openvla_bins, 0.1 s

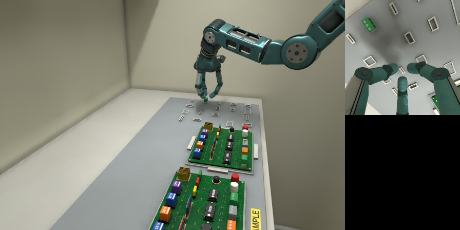R 131 -80 987, 3 93 38, 24 36 -90, 19, tips 0 -17 153, 16 9 152, -15 9 152. Base. Camera 388, 0 -92 -38

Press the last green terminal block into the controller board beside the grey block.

129 122 144 128 128 129 33 128 128 128 128 128 128 128 128 128 128 128 128
